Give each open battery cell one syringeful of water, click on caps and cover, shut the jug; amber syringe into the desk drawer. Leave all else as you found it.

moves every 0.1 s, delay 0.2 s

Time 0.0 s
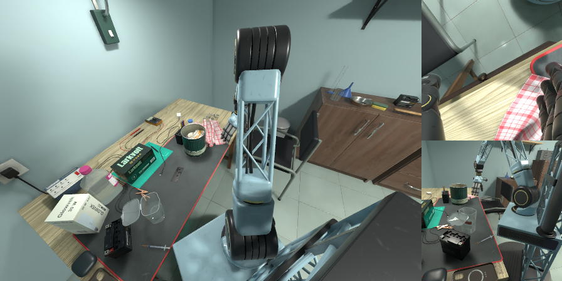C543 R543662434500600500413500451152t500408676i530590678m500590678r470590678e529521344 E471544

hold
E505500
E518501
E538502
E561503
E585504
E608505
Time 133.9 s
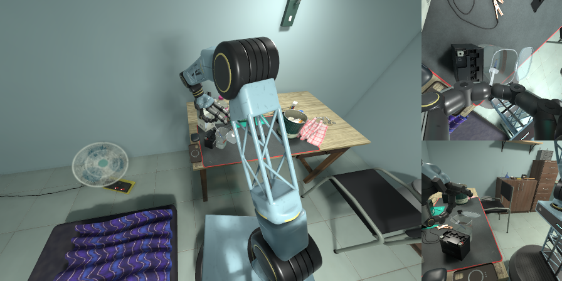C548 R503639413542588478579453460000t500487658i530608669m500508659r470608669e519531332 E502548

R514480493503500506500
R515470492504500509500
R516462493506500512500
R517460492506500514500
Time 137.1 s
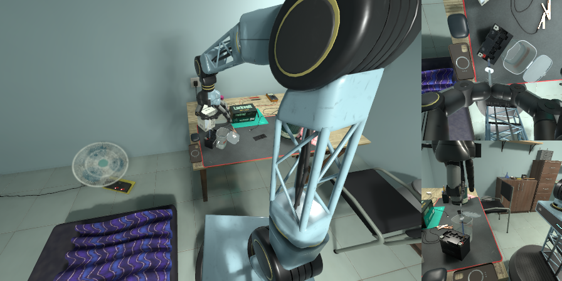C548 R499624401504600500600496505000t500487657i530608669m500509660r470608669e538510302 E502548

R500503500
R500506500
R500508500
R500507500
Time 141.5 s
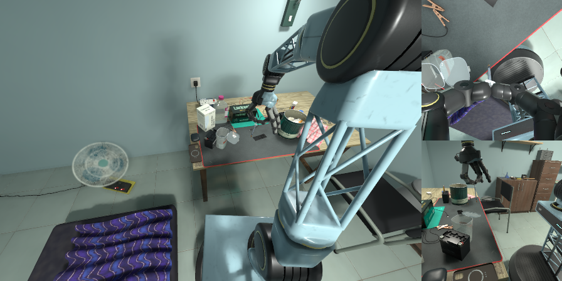C548 R568627395491598483576496435000t500487657i530608669m500509660r470608669e556510303 E502548

R552526495497521503500
R551527495497521504500
R551528495498522504500
R550529495498522504500
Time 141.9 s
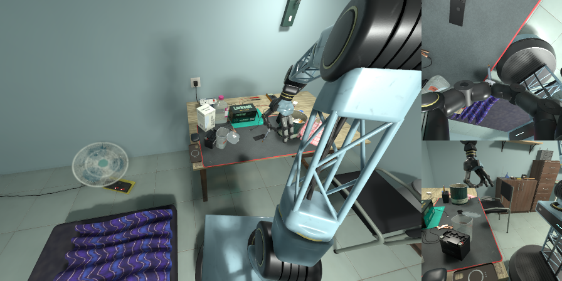C548 R589638393481597483553495416000t500487657i530608669m500509660r470608669e564514311 E502548

R548529495498521504500
R543528496499518504500e529515517
R536526496500515503500
R525522497500510502500
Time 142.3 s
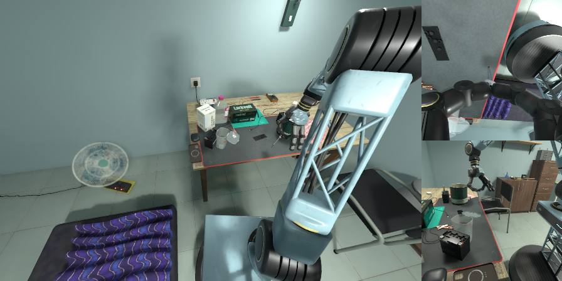C548 R608649391470595487527495404000t500487657i530608669m500509660r470608669e575520319 E502548

R515517499
R506510500
hold
hold
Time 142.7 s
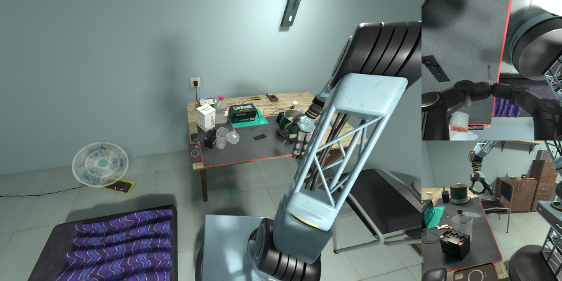C548 R615657390467594489518495402000t500487657i530608669m500509660r470608669e580524323 E502548

R500499500
hold
R503502500501501499500
R507508500503502497500
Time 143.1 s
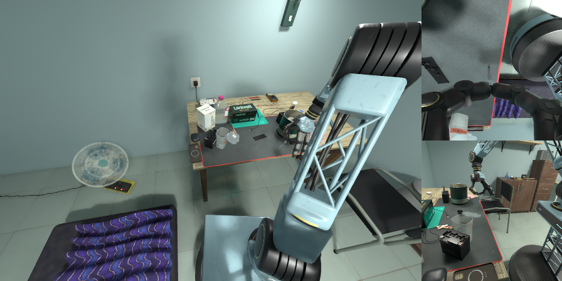C548 R616657390468594490518495402000t500487657i530608669m500509660r470608669e580524323 E502548

R512512500503503495500
R516513501503502493500
R518514502502501492500
R518516502502500491500
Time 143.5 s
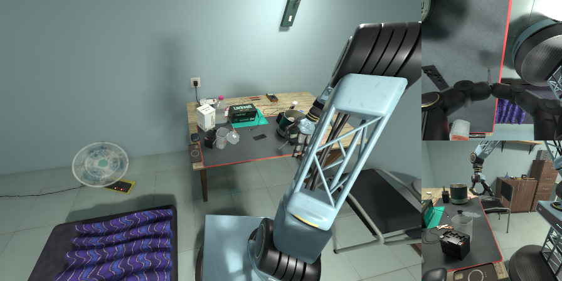C548 R620660391473596494515498401000t500487657i530608669m500509660r470608669e580524323 E502548

R516518503502500491500
R515518503502500491500
R513519502501500491500i500498501m500494497r500498501
R512520502501500491500t500505497i500495503m500493496r500495503
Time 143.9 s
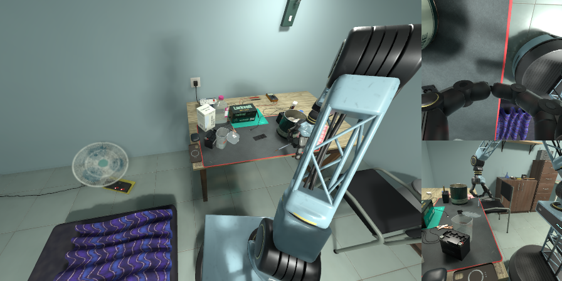C548 R627667392484599496515499401000t500486658i530608669m500510661r470608669e580526326 E502548

R510520501501500491500i500493504m500492496r500493504
R508522501501500492500i500492504r500492504
R506521501501500493500i500493504m500491495r500493503
R505519501501500495500t500503499i500495503r500495503
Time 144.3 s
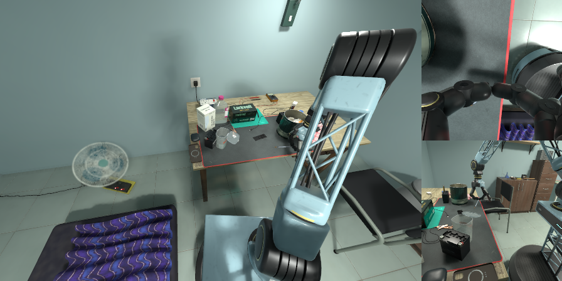C548 R632676392495600497515498401000t500488656i530601673m500508660r470601673e578528331 E502548

R503513500501500496500i500496502m500493496r500496502
hold
R499501500t500503499
hold
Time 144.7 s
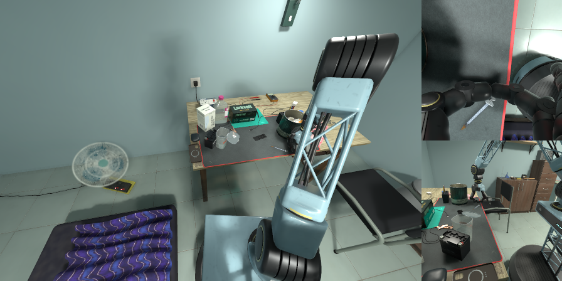C548 R633682392500600498515498401000t500488656i530595676m500507660r470595676e578530333 E502548

hold
hold
hold
hold
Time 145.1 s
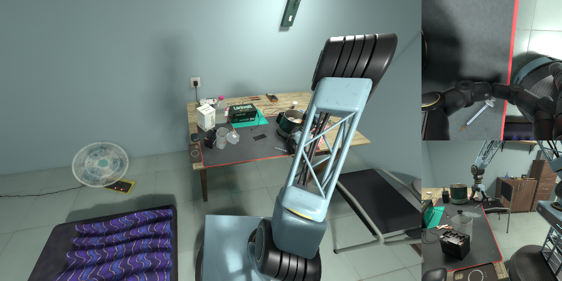C548 R633682393500600498515498401000t500488656i530595676m500507660r470595676e577530333 E502548

hold
R500501500
R500503500
R500504500
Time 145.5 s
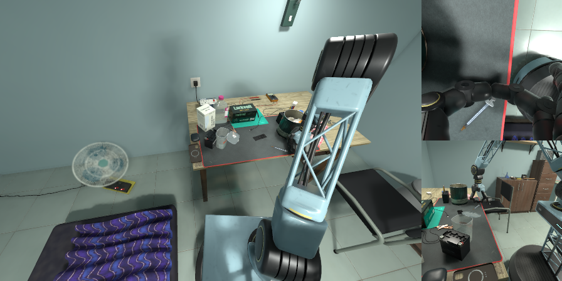C548 R633682393500600499515498401000t500488656i530595676m500507660r470595676e577530333 E502548

R500504500
R500503500
R500504500
R500504500
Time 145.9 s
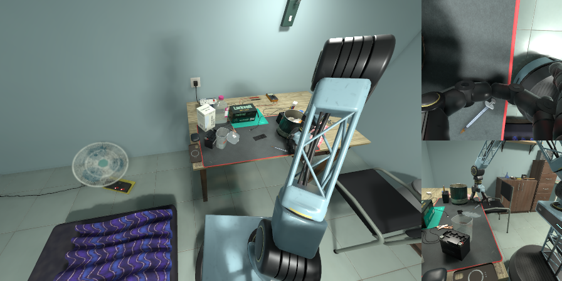C548 R633683393500600498515498401000t500488656i530595676m500507660r470595676e578531334 E502548

R500504500
R500503500
hold
R500500500
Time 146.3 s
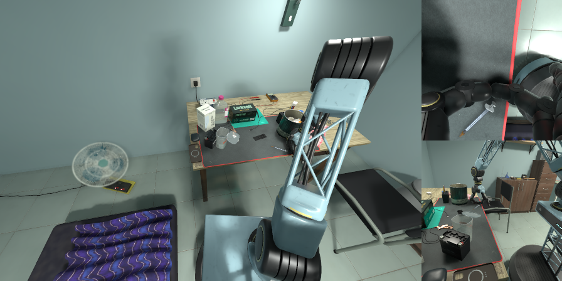C548 R633685393500600498515498401000t500488656i530595676m500507660r470595676e578532335 E502548

hold
hold
hold
hold
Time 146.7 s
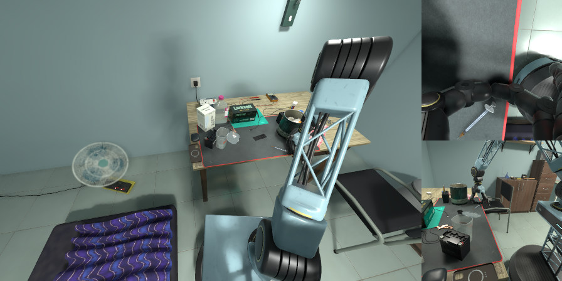C548 R633685393500600498515498401000t500488656i530595676m500507660r470595676e578532335 E502548

hold
hold
Rt500501500i500505497m500497497r500506497
Rt500495501i500517491m500505499r500518490
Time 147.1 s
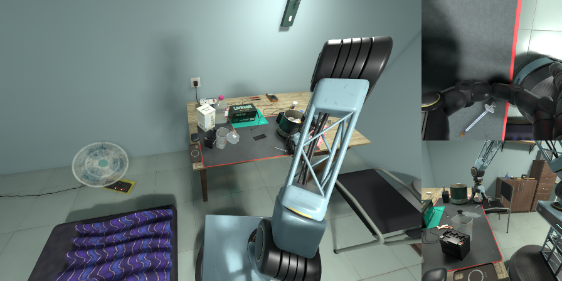C548 R633685393500600498515498401000t500488656i530595676m500507660r470595676e578532335 E502548

Rt500490502i500522487m500512500r500520488
Rt500489503i500522485m500512501r500516490
Rt500492501i500515489r500513490
Rt500494501r500510492
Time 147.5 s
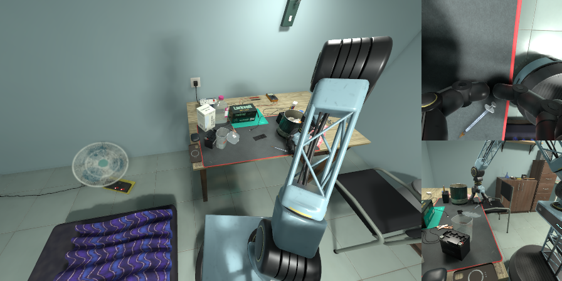C548 R633685393500600499515498401012t500482657i530616664m500516660r470614665e578532335 E502548

Rt500495501r500507494
Ri500501499m500501500
hold
Rm500501500
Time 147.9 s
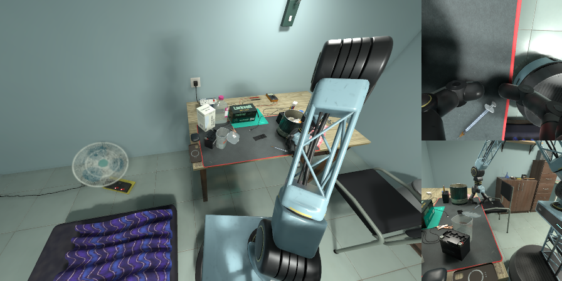C548 R633685393500600499515499401020t500477658i530623658m500520660r470624657e578532335 E502548

hold
Rt500499501
hold
hold
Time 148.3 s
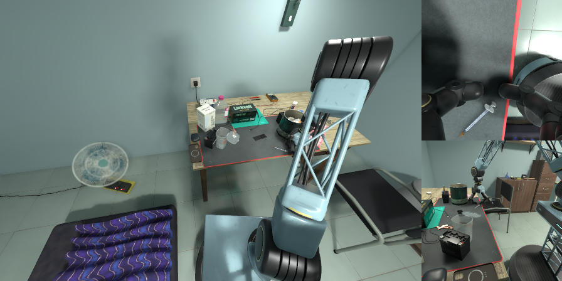C548 R633685393500600499515499401021t500476658i530623658m500520660r470624657e578532335 E502548

R498489500500499500500t500496501m500503500
R495477501500497500500t500492501m500507500
R484468502500489500500t500490500m500510500
R472469503500480500500t500490501m500511500
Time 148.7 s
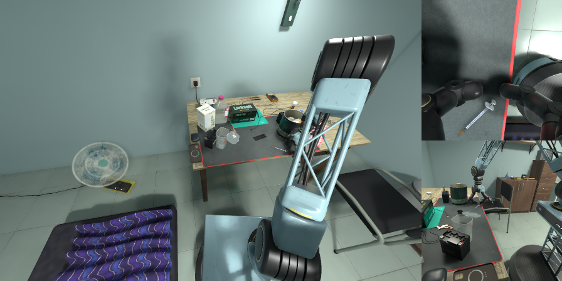C548 R632680393500600499517499401027t500473658i530623658m500523660r470624657e577530333 E502548

R461469504500473500500t500490505m500511505
R457469504499470500500t500490510m500511510
R454470505499469500500t500489513m500511513
R453471505499469501500t500489513m500510513
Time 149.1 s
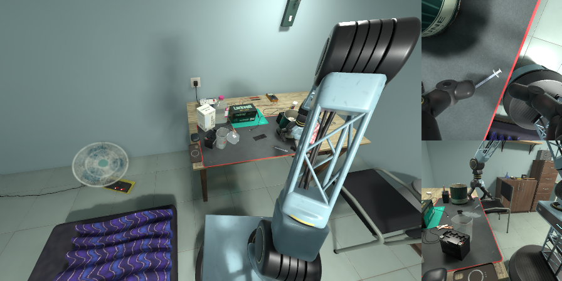C548 R619668394501600499549499413054t500461663i530623658m500538666r470624657e570521323 E502548

R451472505500470501500t500489509m500510508
R451472505500470501500t500489504m500510504
R450473505500469501500t500489500m500510500
R450473505499469501500t500489499m500511500
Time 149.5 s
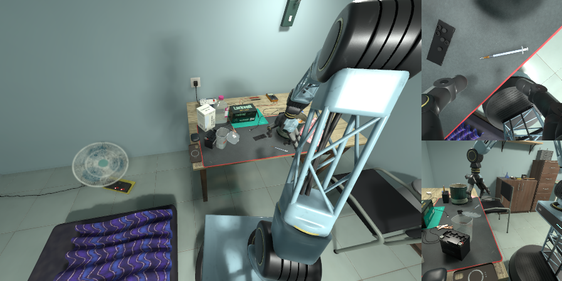C548 R599656396501600500581499442082t500446677i530623658m500552678r470624657e563515313 E502548

R450475505499470501500t500490499m500511500
R449476506500470500500t500491500m500510500
R449477506500469501500
R449477506500469501500t500496500
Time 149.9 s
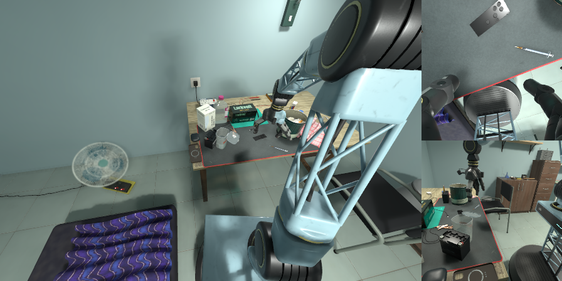C548 R578646399501600500598499482108t500434676i530623658m500565678r470624657e558511305 E502548

R449480505499469501500
R449481505499470501500
R449483506500470501500
R450485506500470501500
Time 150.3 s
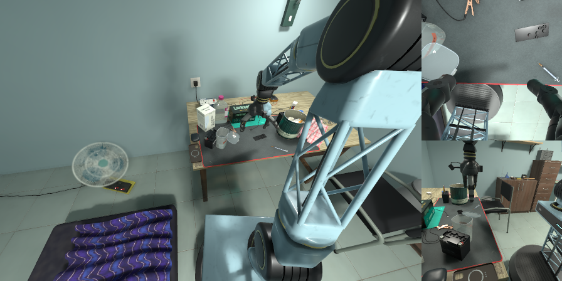C548 R558637401501600500597499526114t500430676i530623658m500568678r470624657e554509301 E502548

R450488505500469500500e496501502
R450491505499469500500
R452497505499469501500
R453503505499470501500
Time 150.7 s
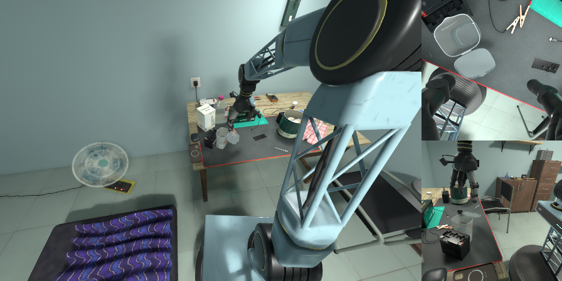C548 R537632403501600500576499565114t500430676i530623658m500568678r470624657e551509301 E502548

R460513504500475501500
R468522504500481501500
R480525502500489501500
R490522502
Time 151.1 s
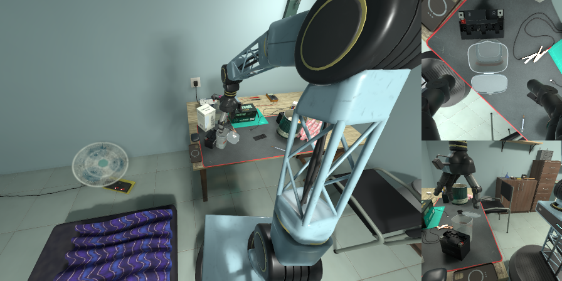C548 R520636405500600500548500588114t500430676i530623658m500568678r470624657e549511307 E502548

R497512500
hold
hold
hold
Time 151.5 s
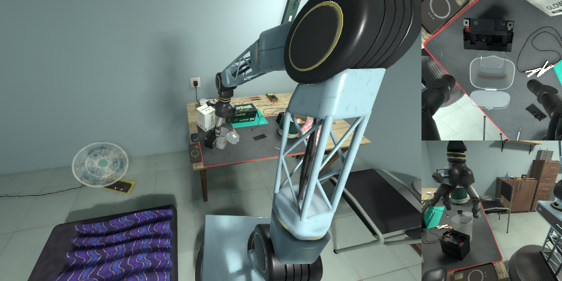C548 R518642405500600500545500589114t500430676i530623658m500568678r470624657e548513311 E502548

hold
Rt500498500i500500499m500502500r500499501
Rt500493501i500492506m500507501r500491508
Rt500488502i500486510m500510501r500479515
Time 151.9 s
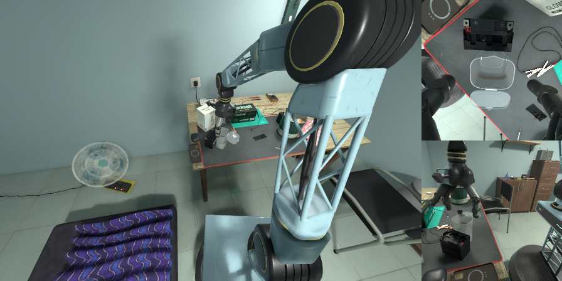C548 R518642405500600500545500589115t500430676i530623659m500568678r470624657e548513311 E502548

Rt500485501i500480512m500517500r500471518
Rt500486499i500479510m500511500r500475513
Rt500491499i500487505m500510499
Rt500493499r500494503
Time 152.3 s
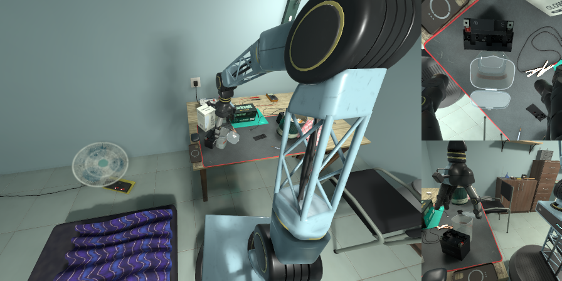C548 R518642405500600500545500589148t500414677i530597677m500585679r470597675e548513310 E502548

hold
Rm500501500
R501505499t500504500i500497500m500496500r500495500
R501512499t500508500i500493500m500492500r500492500
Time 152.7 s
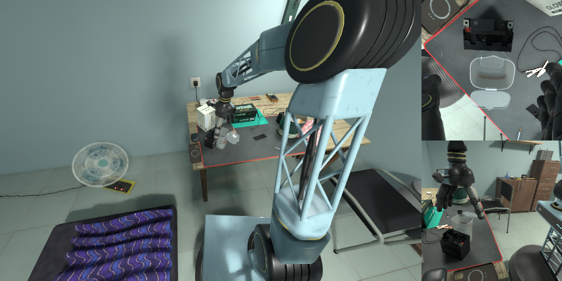C548 R518642405500600500545500589152t500407676i530590678m500590678r470591678e548513310 E502548

R502518499500501499500t500510499i500491500m500490500r500490500
R501520500t500509499i500490500m500490500r500490500
R501520500t500508500i500490500m500490500r500490500
R500520500t500507500i500490500m500490500r500490500
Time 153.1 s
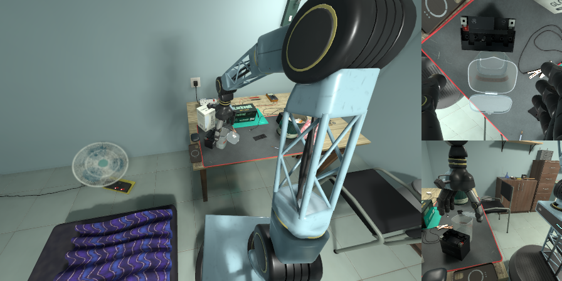C548 R518648405501600500546500589137t500418676i530580679m500579678r470579679e548514313 E502548

R500520500t500507500i500490500m500490500r500490500
R500517500t500507500i500489500m500489500r500489500
R501511500t500507500i500489500m500489500r500489500
R501505500t500507500i500496500m500496500r500496500
